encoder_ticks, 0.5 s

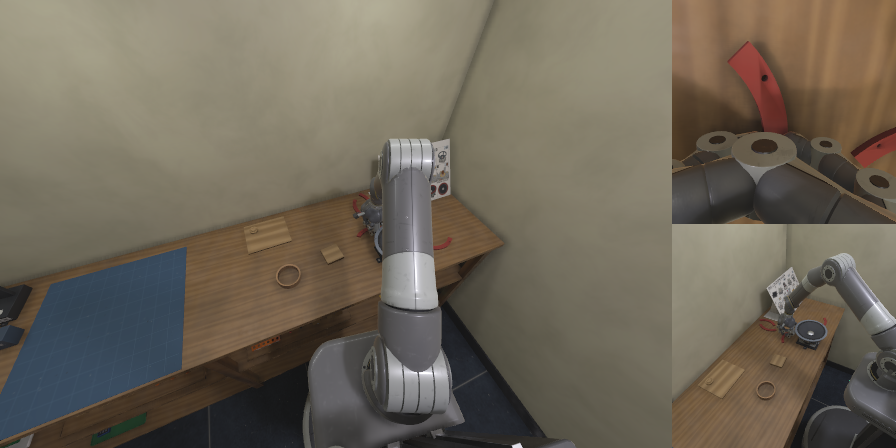R joints 14 53 -3 90 5 34 -45, 685 -158 26, 17 3 -99, 97 17 17, 6, tips 0 -23 166, 30 -52 59, 0 6 174, -30 -53 56. Torso joints 819. Base. Camera 16 141 865, 64 -13 -75, -20 -98 0
2206,2648,2014,3070,2105,2435,1531,6,0,-23,166,30,-52,59,0,6,174,-30,-53,56,819,0,0,2048

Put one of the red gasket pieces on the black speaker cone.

2187,2588,1996,3048,2067,2531,1532,0,0,-18,164,30,-49,55,0,-2,170,-30,-50,52,819,0,0,2048
